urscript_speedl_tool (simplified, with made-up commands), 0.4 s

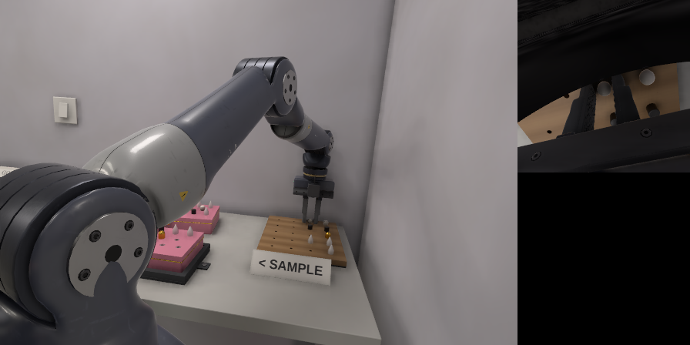R 168 283 797, 0 100 1, 99 0 -17, 21. Base. Camera 1174, 1 19 98, 100 -6 0

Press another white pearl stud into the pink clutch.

speedl(in_tool([-0.001, 0.001, 0.001, 0.00, 0.00, 0.00]), a=5)
rq_move(252)
set_base([0.000, 0.000, 0.000])
